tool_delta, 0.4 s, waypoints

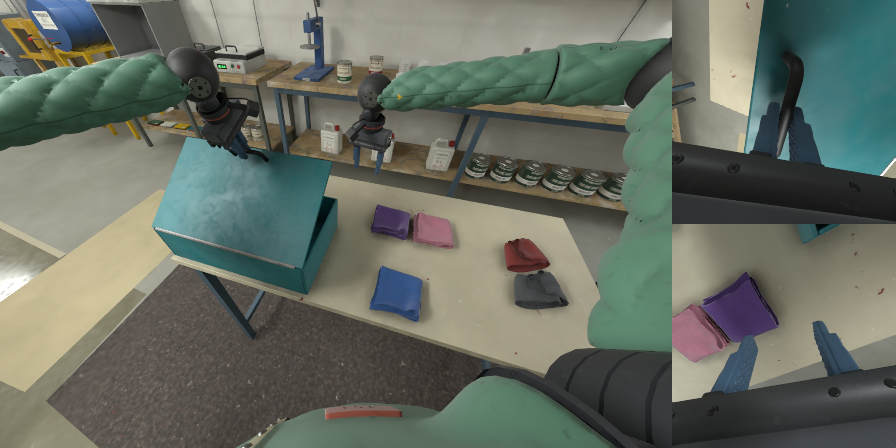R 97 406 634, 0 100 0, -87 0 50, 60. L -246 323 576, 10 94 34, -28 35 -89, 12. Base. Head -12 46. Camera 629, 0 72 69, 100 0 0

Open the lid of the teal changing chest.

R500500500 L500515467506500499496 B500500500 E500500
